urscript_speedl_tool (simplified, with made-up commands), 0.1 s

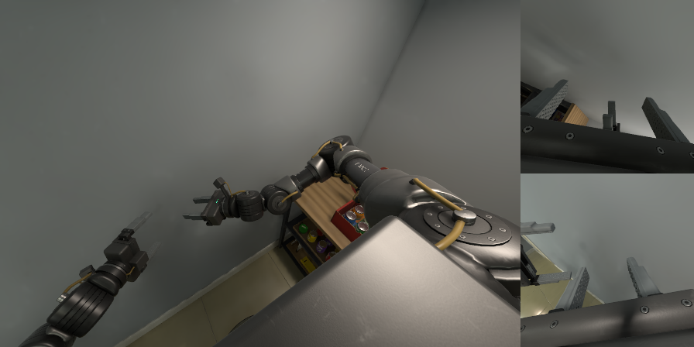R -225 516 337, -94 30 16, 20 13 97, 57. L -327 514 253, 13 32 94, 2 -95 32, 110. Base. Head -31 46. Camera 813, 0 72 69, 100 0 0

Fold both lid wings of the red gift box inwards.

right: speedl(in_tool([-0.005, 0.005, -0.001, 0.00, 0.00, 0.00]), a=5)
right: rq_move(123)
left: speedl(in_tool([0.000, 0.000, 0.000, 0.00, 0.00, 0.00]), a=5)
left: rq_move(0)
set_base([0.000, 0.000, -0.55])
set_head([0.00, 0.00])
